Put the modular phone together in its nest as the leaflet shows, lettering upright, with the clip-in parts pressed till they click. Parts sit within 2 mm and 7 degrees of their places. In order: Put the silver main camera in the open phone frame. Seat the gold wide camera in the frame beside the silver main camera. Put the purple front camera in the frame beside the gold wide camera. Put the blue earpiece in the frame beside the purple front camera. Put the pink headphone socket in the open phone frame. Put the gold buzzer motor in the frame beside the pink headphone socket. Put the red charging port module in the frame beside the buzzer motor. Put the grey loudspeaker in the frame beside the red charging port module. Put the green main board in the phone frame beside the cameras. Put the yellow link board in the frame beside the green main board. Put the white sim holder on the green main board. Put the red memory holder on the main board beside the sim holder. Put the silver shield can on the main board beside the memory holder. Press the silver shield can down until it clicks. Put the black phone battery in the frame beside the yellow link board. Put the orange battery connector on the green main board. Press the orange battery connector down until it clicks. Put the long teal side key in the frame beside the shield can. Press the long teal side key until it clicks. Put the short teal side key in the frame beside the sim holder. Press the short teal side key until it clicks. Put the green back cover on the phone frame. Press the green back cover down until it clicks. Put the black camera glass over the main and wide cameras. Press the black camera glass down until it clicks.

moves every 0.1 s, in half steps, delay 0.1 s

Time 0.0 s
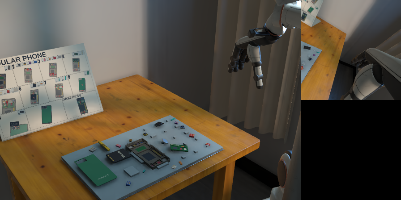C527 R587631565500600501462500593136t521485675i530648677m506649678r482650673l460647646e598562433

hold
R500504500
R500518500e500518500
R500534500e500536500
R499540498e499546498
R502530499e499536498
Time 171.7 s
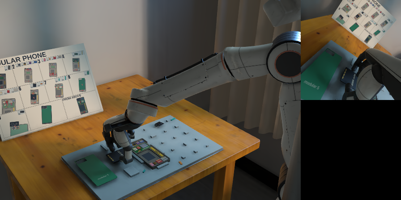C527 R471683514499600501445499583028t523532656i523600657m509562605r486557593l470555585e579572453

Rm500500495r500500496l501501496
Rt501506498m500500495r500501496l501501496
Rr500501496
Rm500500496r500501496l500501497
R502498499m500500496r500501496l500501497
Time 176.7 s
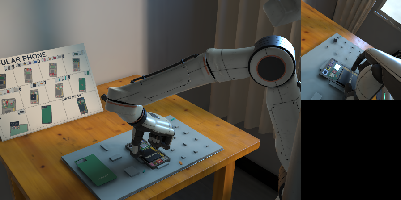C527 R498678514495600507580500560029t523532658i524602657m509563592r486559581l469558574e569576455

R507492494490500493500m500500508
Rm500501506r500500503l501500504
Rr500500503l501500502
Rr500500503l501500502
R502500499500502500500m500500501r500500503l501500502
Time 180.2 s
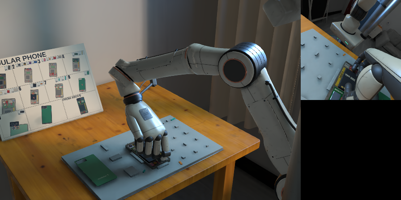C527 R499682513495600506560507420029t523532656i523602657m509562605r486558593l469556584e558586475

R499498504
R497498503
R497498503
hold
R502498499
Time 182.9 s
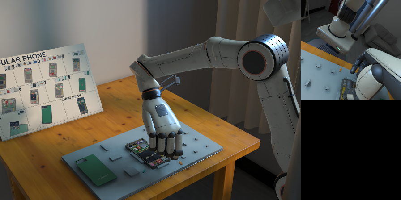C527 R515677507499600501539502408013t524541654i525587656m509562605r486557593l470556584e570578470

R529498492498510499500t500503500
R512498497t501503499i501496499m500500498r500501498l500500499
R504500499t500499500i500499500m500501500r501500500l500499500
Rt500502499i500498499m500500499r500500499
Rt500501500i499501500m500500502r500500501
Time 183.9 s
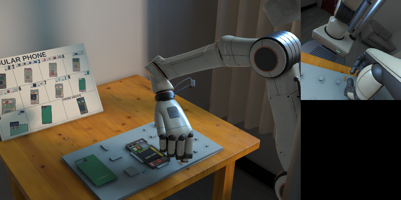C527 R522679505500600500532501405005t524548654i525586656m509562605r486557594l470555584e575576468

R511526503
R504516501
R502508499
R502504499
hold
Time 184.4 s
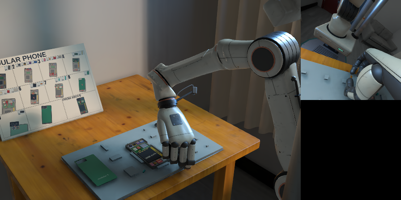C527 R524686506500600500532500405005t524548654i525586656m509562605r486557594l470555584e574577470

Rt500502500i500498500
Rt500504501i501496501
hold
Rt500504500i500495500
R502500499t500499500i499500500
Rt500501499i500498499m500500499r500500499
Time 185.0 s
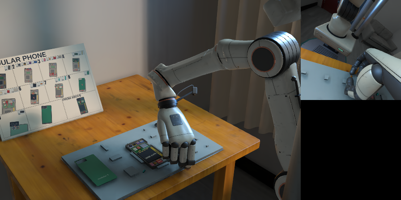C527 R524686506500600500532501405000t524551655i526582657m509562605r486557594l470555584e575577470

Rt501504498i501496498m500500496r500500496l501501497
Rt501505498i501495498m500500495l501501496
Rm500500495r500500496
Rm500500495r500500496l501501496
Rt500506497m500500496r500500496
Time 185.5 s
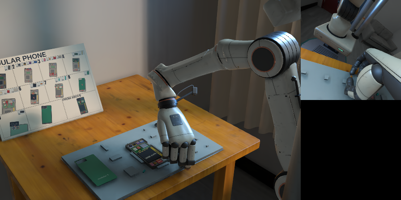C527 R524686506500600500532501405000t525550655i526582657m509562600r486557589l470556581e575577469

Rm500500496r500501496l501501497
Rm500500496r500501496l500501497
R502498499
R502492499m500500496r499501496l500501497
R502484499501498502500
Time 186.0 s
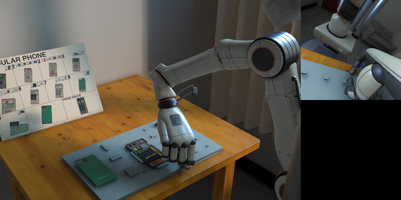C527 R525686506500600500532501405000t524551655i526582657m509562593r486558583l470558575e575577469

R496476501501492502500m500501497r499501497l500501498
R489470505500482500500
R478472511499464498500i501494497m500502498r500502499l500501499
R467476514499446498500
R457484517502432499500
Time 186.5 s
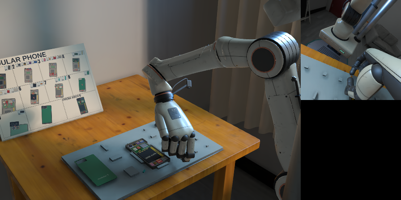C527 R522679507499600500546501411001t524551655i526582657m509563589r486559580l469559573e573577469

R452490520502424499500
R450496521501420498500
R450500521501418498500
R450500521502418499500
R450500521502420501500
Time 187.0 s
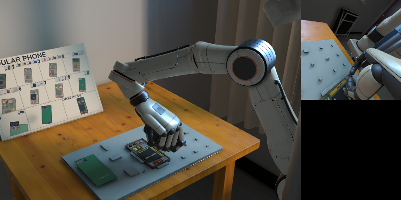C527 R509677513499600499593500462001t524551655i526582657m509564589r486560580l469560573e560582469

R452500520502420501500
R450498521502420501500
R456496519504428501500
R461496518504436501500
R474498512502454501500
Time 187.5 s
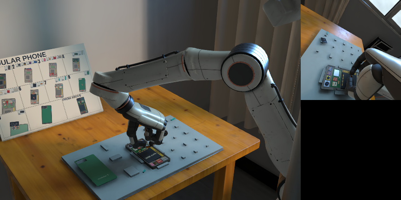C527 R496677518500600499594500534001t524551655i526582657m509564589r486560580l469560573e557583463

R485498506501472502500
R494498502501488502500
R498498501
R500498500502500501500
R502498499
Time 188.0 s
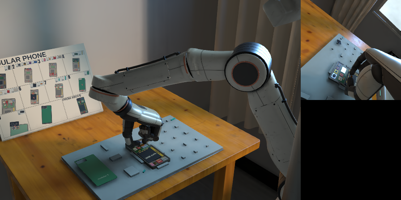C527 R491677520500600499584500555001t524551655i526582657m509564589r486560580l469560573e558582461

hold
R502500499
R499504504501498502500
R496510507503498503500
R495518510505498503500
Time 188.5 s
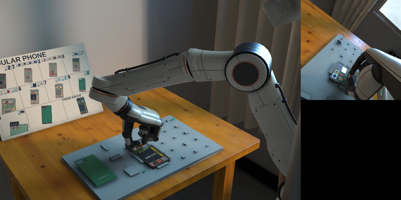C527 R491677521499600500583500555001t524551655i526582657m509564589r486560580l469560573e558581461

R495522510505498503500
R496520507
R501514502
R502508499
R502502499t501504498i501496498r500501499
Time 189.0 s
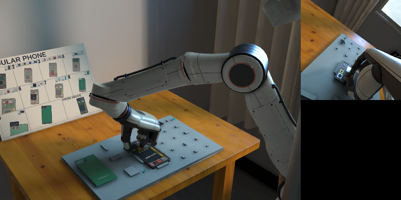C527 R489683523498600503583500556001t524551655i526582657m509564589r486560580l469560573e556583462

R502500499t500501499i500499499
Rt500499500i500501500r500499500
Rt500498500i500502500r500499500
Rt500498500i500503500
Rm500499503r500499502l500499502
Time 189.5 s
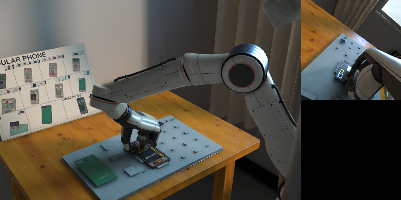C527 R489683523498600503583500556002t524550655i526583657m509564589r486560580l469560572e556583462

hold
Rr500500502
Rm500500501
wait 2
R502492499
R502484499500498500500
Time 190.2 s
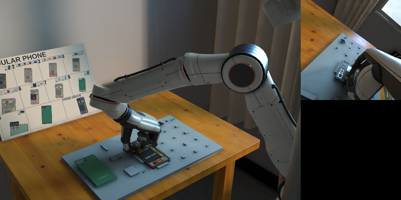C527 R489683523498600503583500556004t524548654i526585657m509563592r486559582l469559574e556583462

R502478499500492500500m500499505r500499503l501500502
R504474499500482500500t500497500i499503500m500499508l500500504
R505474496502466499500t500492500i498508500m500499510r500496505l501498507
R505476496502450499500t500493500i499507500m500500508r500497505l500499504
R507482496501436498500m500499504r500498504l500499503
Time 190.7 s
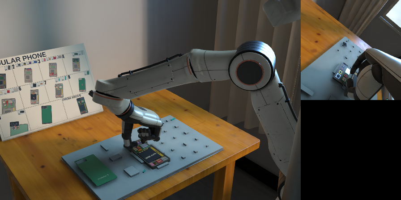C527 R490678523498600503573500568009t524545655i525589657m509562600r486557586l469558579e561580459

R510488497503428497500m500500503r500500503l500500502
R511494495504424499500r500500503
R511496495504424501500l501500502
R511498495504424501500r500501502l501499501
R509498495504426501500l501499501
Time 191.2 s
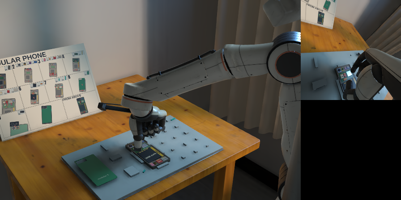C527 R491676522498600504514496599015t524541654i525593657m509562605r486555592l469557583e581572452

R510498497503426503500r499501502l500499501
R512498497503428503500l500499501
R510496497503444503500
R508496498501460504500
R506498500501466504500
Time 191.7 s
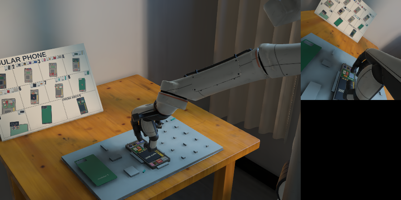C527 R493676521496600506451493587015t524541655i525593657m509562605r486556594l469555585e598570446

R506498500501468504500
R506498500501470502500
R504498501501474502500
R504498501501476502500
R504498501499478502500
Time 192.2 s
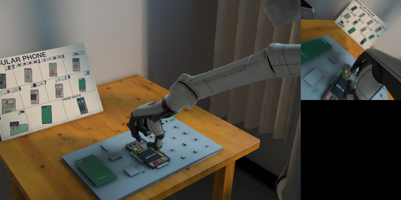C527 R494676521494600506427492568015t524541655i525593657m509562605r486556594l469555585e601570443

R504498501499478502500
R504500499501478502500
R504500499501476502500
R504500501501472502500
R504498499501470502500
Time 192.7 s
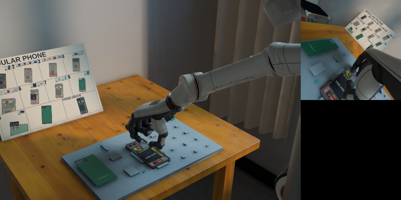C527 R495676520492600505414491551015t524541655i525593657m509562605r486556594l469555585e601570444

R504498499499470502500
R504498501499470502500
R504498501501466502500
R506498498501456502500
R506498498501446502500
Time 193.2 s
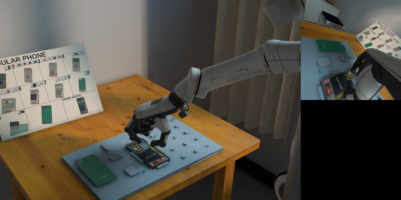C527 R495676520490599503403489523015t524541655i525593657m509562605r486556594l469555585e597570447

R508500500499436502500
R510502499499428502500
R509502502497430503500
R508502500496436501500
R508502500496450499500
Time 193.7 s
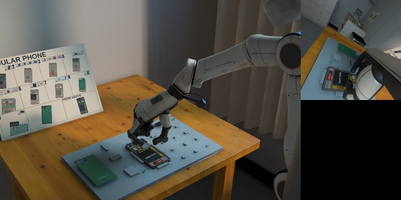C527 R497675520486599498408487464015t524541655i525593657m509562605r486556594l469555585e588572461

R506500498498466499500
R504500499498482499500
hold
hold
R504500499499500498500
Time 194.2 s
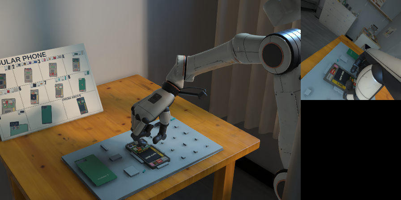C527 R498676519487599493421486440015t524541655i525593657m509562605r486556594l469555585e582575470

hold
R502498499
R503502497
R510508491
R513516488
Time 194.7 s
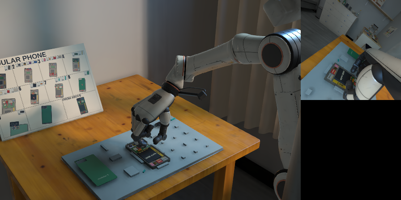C527 R498677519488599493421486440015t524541655i525593657m509562605r486556594l469555585e582575470

R513524486
R509524489
R505516494
R501510498
R501506498
